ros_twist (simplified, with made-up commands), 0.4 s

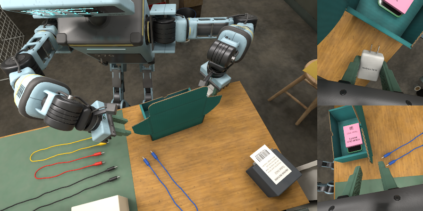R 536 141 200, -20 50 -84, 92 39 2, 35. L 317 448 103, 0 0 -100, -78 -63 0, 39. Base. Camera 769 305 763, -49 -9 -87, -7 100 -7

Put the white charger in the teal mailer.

right_twist: {linear: {x: 0.000, y: 0.000, z: 0.000}, angular: {x: 0.00, y: 0.00, z: 0.00}}
right_gripper: {position: 0.035}
left_twist: {linear: {x: 0.076, y: -0.233, z: 0.016}, angular: {x: 0.01, y: 0.01, z: -0.57}}
left_gripper: {position: 0.036}
cmd_vel: {linear: {x: 0.000, y: 0.000}, angular: {z: 0.000}}
